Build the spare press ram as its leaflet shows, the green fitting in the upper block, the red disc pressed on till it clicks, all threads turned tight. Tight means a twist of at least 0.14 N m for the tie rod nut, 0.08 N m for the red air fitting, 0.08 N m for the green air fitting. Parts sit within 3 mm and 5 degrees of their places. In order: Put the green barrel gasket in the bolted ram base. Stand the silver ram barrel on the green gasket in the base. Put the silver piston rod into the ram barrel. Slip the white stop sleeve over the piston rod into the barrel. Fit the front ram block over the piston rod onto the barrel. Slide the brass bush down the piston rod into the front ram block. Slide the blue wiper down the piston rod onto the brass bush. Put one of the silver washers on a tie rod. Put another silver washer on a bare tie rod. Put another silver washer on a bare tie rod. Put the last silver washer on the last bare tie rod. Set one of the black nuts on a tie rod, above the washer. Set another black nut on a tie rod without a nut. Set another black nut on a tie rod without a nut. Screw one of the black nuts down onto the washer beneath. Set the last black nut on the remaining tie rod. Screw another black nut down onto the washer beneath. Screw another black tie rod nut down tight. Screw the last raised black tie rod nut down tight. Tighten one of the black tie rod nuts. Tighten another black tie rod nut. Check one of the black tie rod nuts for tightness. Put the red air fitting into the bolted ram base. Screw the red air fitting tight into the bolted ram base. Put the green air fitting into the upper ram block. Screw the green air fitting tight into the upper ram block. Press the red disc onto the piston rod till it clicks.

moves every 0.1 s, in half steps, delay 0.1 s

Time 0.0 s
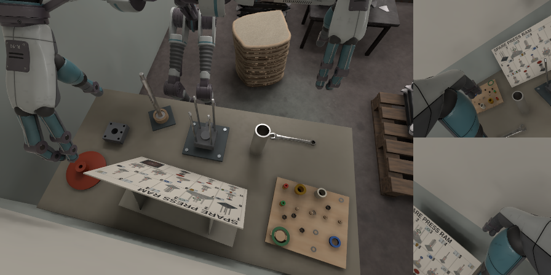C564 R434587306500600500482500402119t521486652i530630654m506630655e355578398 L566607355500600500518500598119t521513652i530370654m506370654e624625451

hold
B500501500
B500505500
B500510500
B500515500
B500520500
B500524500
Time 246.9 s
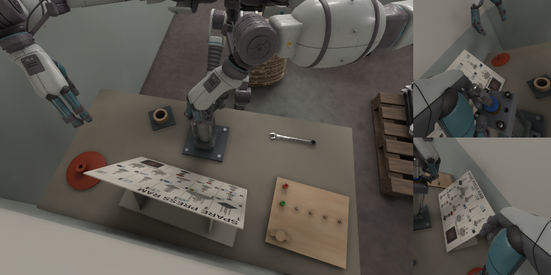C564 R402622341500600500546500411087t521504653i534611655m510611655e348615456 L490638338500600501586499552004t524459633i526424635m509446593e627592370

L520502455
L536502470i500499500
L535502488i500499500
L518502503t498498499
L505498505
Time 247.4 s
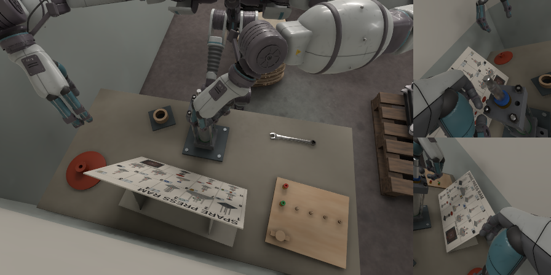C564 R403622340499600500546500411087t521504653i534611655m510611655e348615456 L495638333500600501586499552005t524460634i526424635m509446593e629594370

Le503490505
hold
hold
hold
Rt500498500i498503500m499493499
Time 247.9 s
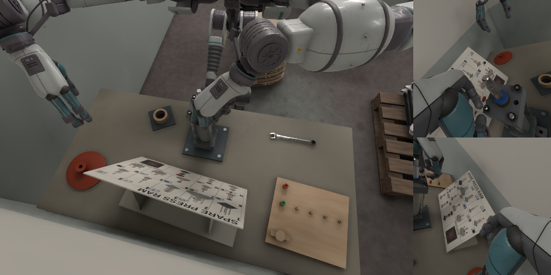C564 R402622340500600500546500411087t521504653i534611655m510611655e348615456 L495638333500600501586499552004t524459633i526424635m509446593e629593371

Rt500493501i495509501m498473489
Rt500487500i493510501m498449463 L500500500
Rt500486498i492513498m500454446
Rt500490498i492509497m501475454
hold
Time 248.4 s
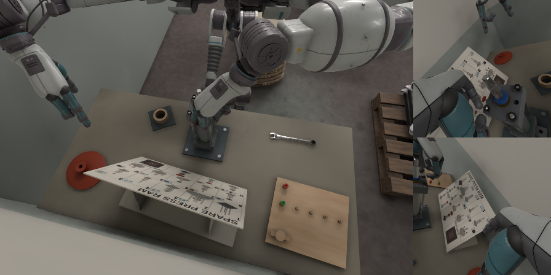C564 R402622340499600500546500411081t521490653i525626654m508557607e348615456 L495638333500600501586499552004t524459633i526424635m509446593e629593371

Ri498502499
Rm500500498
R502500500t500501501i500498501 L500498500
R512502502500506500500t500505501i500495501 L502482500
R523502506500512500500t500508502i500492502 L509466497
R535504508500520500500t500511501i500491501 L534464490500498500500
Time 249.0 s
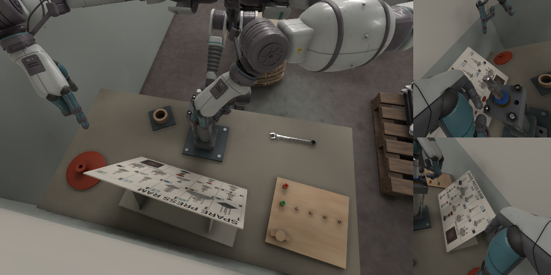C564 R403622340500600500544500410083t521487652i522626654m508554593e348615456 L495637333500600501586499552004t524459633i526424635m509446593e629593371

R547504511500526500500t500511500i500494499 L564474483500496500500
R561506513500532500500t500508500i499496498 L590484474500494500500e564510542
R568506516500536502500i500497498 L605486468500492500500e568512549
R572506517500538502500t500502498i500496499 L609484469500492500500e566516551
R572506517500538500500t500506500i500493500 L607486469500492500500e562520550
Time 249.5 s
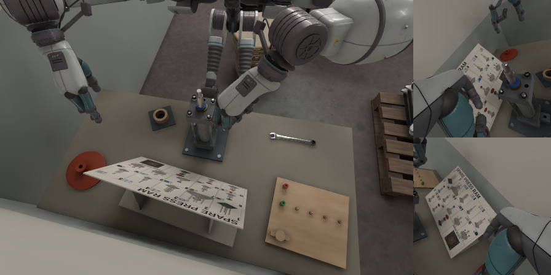C564 R416624344499600500521500402061t521502654i521612655m508554593e348613455 L512630328500600501583500555004t524459633i526424635m509446593e641594379

R572508515500538500500t500509500i500490496 L608486467500492500500e556520549
R572508515500540500500t500509498i501490490 L608486467500492498500e552520548
R574508517500540500500t501510491i502490485 L607488469500492498500e547522545
R574508517500540502500t502510485i503492485 L607486469500492498500e543518544
R572506517502538502500t502509483i502492491 L607486469500492500500e540514546
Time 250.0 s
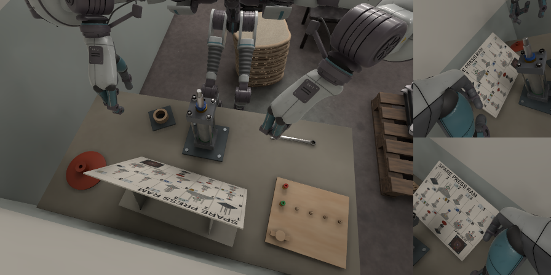C564 R435626348500600500485500401040t522515651i523596644m508554593e353608443 L540627319500600501579500561004t524459633i526424635m509446593e656600392

R572508515502538500500t501508488i501491496 L608486467500492498500
R572508515502540500500t500508494i501490499e550454426 L601488470500492498500
R574508516502540502500t500509498i501490500e560430429 L592488472500494498500
R574506517502540502500t500508500i500495500e566412439 L573490479500496500500
R574506517500540500500i501495500e572418440 L549492487500496500500
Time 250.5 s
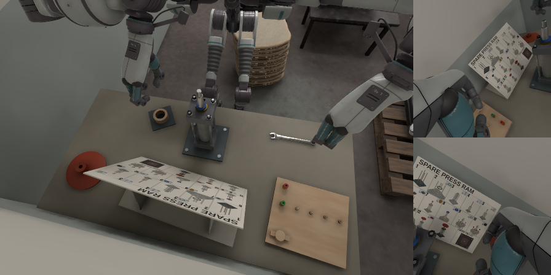C564 R453628352500600500452500412019t524529633i526582635m508554593e364597425 L567623311500600501575500566004t524459633i526424635m509446593e665604402

R572508517500540500500t500507500i500496500e577416445 L523498494
R570508517502538500500t500503500i500499500e583426444
R569508514502538502500t501502498i501494498m500500498e585432446
R567510514502536500500t500498500i500499500m501500500e585436455
R553514512500528500500t500501500e567452467
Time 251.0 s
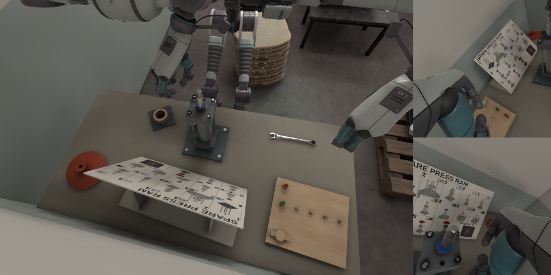C564 R472630357499600500424500435008t524537633i526576635m508554593e384577410 L574622309500600501574500567004t524459633i526424635m509446593e666604404

R535522508500518500500t500504501m500500501
R515526505502510500500t501505498i501495498m500500499
R504522501t501511495i502488494m500499496
R500514500t500499500i500501500m499500500
R500504500t499498502m500500502
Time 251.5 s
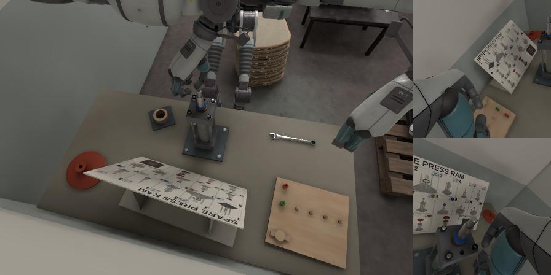C564 R480635358499600501415499448000t525543631i528570633m509554591e395572403 L574622309500600501574500567004t524459633i526424635m509446593e666604404

L502498500
hold
hold
hold
R500506500498500500500
R498512500
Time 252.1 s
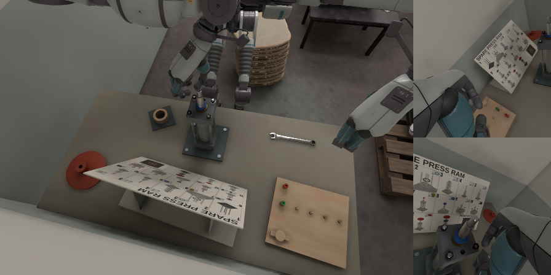C564 R480636358499600501415500448004t524541633i527576635m509554593e395573403 L574622309500600501574500567004t524459633i526424635m509446593e666604404

R489510492
R483504481
R498500465
R522500459
R535500474t502503499e533494477
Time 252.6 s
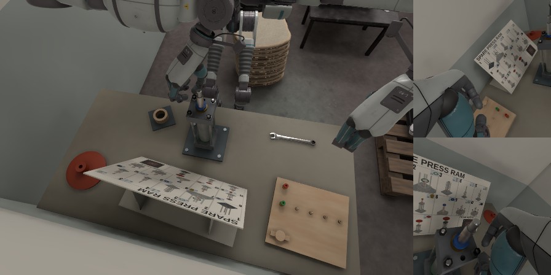C564 R478637355499600500415500447006t522538634i527576635m509554593e394575403 L574622309500600501574500567004t524459633i526424635m509446593e666604404

R533502500t504505499e523488488
R507502530t502502500e499490506
R480498545t500501500
R462498530t499499500
R467498502
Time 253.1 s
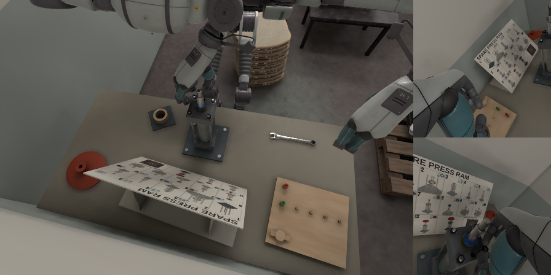C564 R482638356499600500415499447004t525541633i527578636m509554593e397573401 L574623309500600501574500567004t524459633i526424635m509446593e666604404

R494500468500500498500i500499500
R523502453
R538502472 L503504496500500500500
R532502502t504504499
R506500532e501490504
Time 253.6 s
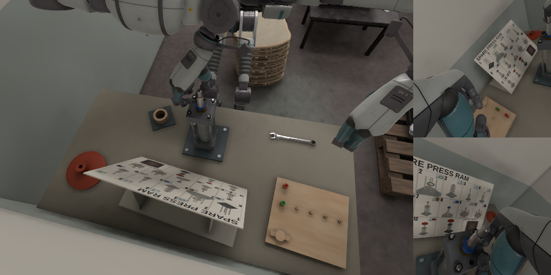C564 R482637352500600500415500447005t523539634i527576635m509554593e397575400 L574622309500600501574500567004t524459633i526424635m509446593e666604404

R478498543e478492522
R462500528
R465500502
R494500468
R522502455
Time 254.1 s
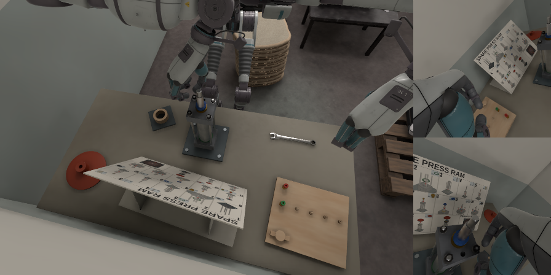C564 R478637357500600499415500447004t525541633i527576635m509554593e393574404 L573622310500600500574500567004t524459633i526424635m509446593e666604404

R538500472
R533502500
R506502532
R478500543e478494520
R462500528e467498526
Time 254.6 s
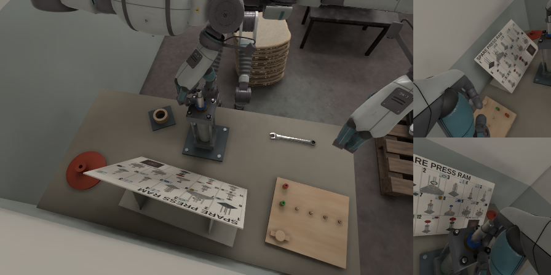C564 R484638354500600499415500447005t525541633i527577636m509554593e398574400 L574622309500600501574500567004t524459633i526424635m509446593e666604404

R467498500e474502520
R496500469
R522500455
R538500472t502501500
R533502500t503504499
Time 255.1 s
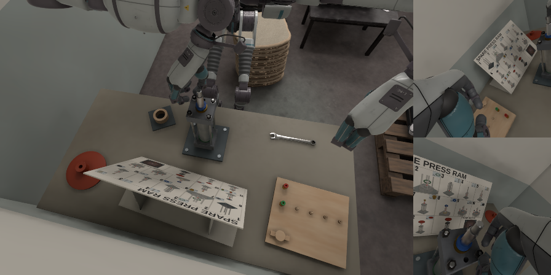C564 R480637353500600500415500447007t522537634i527576635m509554593e395575402 L573622310500600500574500567004t524459633i526424635m509446593e666604404

R506502532
R478498545
R462500528
R467500500e474502520
R494500468
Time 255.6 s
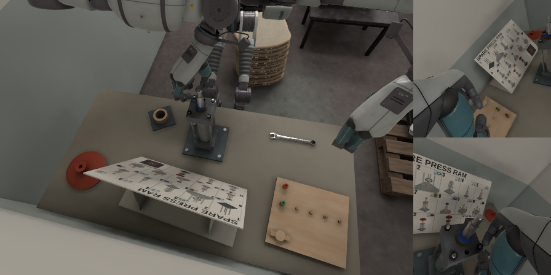C564 R480637357500600499415500447004t524541633i527576635m509554593e394575403 L574622309500600501574500567004t524459633i526424635m509446593e666604404

R522500455
R538500472
R533502500
R504502531
R478500543
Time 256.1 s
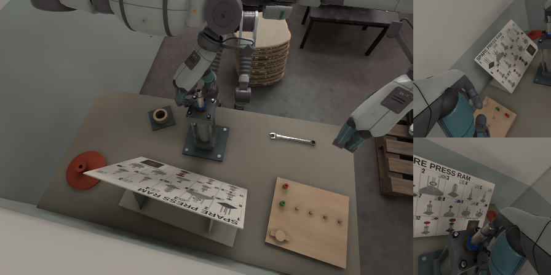C564 R484638352500600500415500447004t524541633i527576635m509554593e398574400 L574622309500600501574500567004t524459633i526424635m509446593e666604404

R462500528
R467498500e478500518
R496500469
R522502455
R538502472
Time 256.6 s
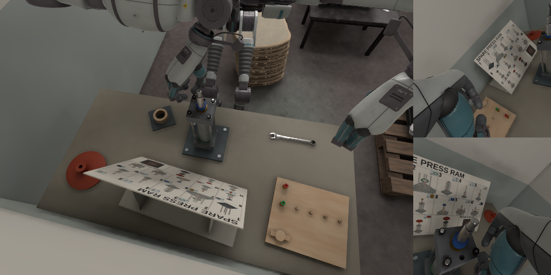C564 R478637355500600500415500447005t522540634i527576635m509554593e393575403 L573622310500600500574500567004t524459633i526424635m509446593e666604404

R533502500
R506502532
R478498543
R462500528
R467500500e474502520
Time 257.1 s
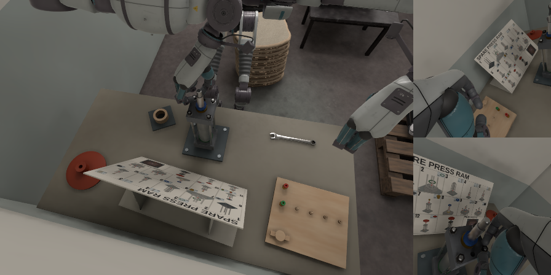C564 R482638356500600500415500447005t524541633i526578636m509554593e396575401 L574622309500600501574500567004t524459633i526424635m509446593e667604404

R494500468
R522500455
R538502472
R533502500
R507502530
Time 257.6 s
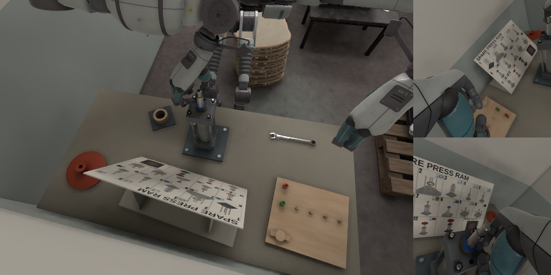C564 R482638352500600500415500447005t523540634i527576635m509554593e397575400 L574622309500600501574500567004t524459633i526424635m509446593e666604404

R478498543
R462500528
R467498502e476500520
R494500468
R522502455
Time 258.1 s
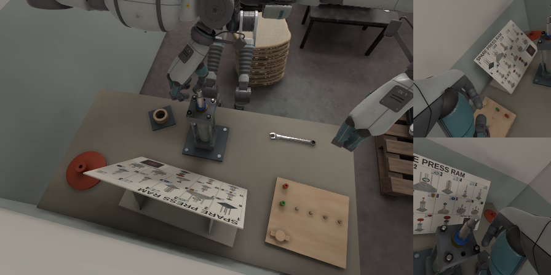C564 R478638357500600499415500447003t524541633i527576635m509554593e393575403 L573622310500600500574500567004t524459633i526424635m509446593e666604404

R538502472
R535502500e532472492
R507502530e509456520
R482496545e484466534
R477498538
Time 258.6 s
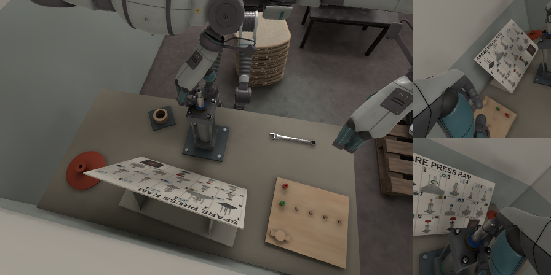C564 R484638353500600500415500447004t524541633i527577636m509554593e399570401 L574623309500600501574500567004t524459633i526424635m509446593e666604404

hold
hold
hold
hold
hold
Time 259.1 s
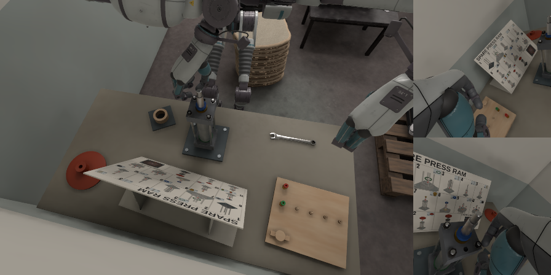C564 R481638358500600500415500447003t524541633i527576635m509554593e396569405 L574622309500600501574500567004t524459633i526424635m509446593e666604404

R483498493
R475498481
R492500464
R520500457
R535500474t502502499
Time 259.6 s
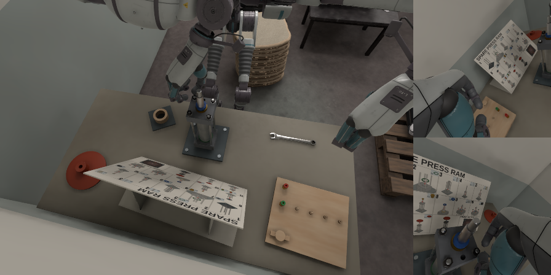C564 R478638355500600500415500447006t522539634i527576635m509554593e394570405 L573622310500600501574500567004t524459633i526424635m509446593e666604404

R534502502t503504498
R509502530t501502499e503488505 L500502498
R478498543500500500500
R460498529
R465498504
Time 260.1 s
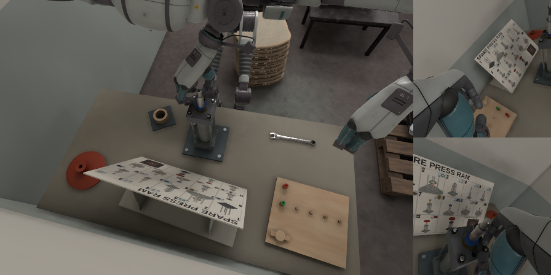C564 R482638355500600500415500447005t524541633i527578636m509554593e397569403 L574623308500600501574500567004t524459633i526424635m509446593e667604404

R493500470
R522504455
R538504470t502501500
R535502498t504504499
R506500532e503490505
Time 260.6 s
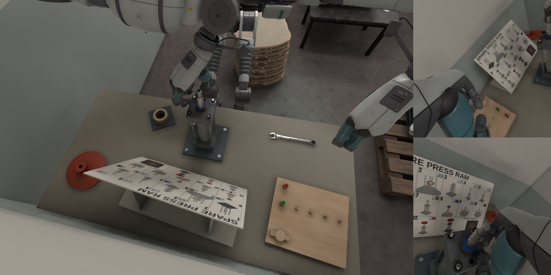C564 R482638352500600500415500447005t523540633i527576635m509554593e398571402 L574622309500600501574500567004t524459633i526424635m509446593e666604404

R478498545e477490524
R460498529
R465498504
R494500468
R523502453
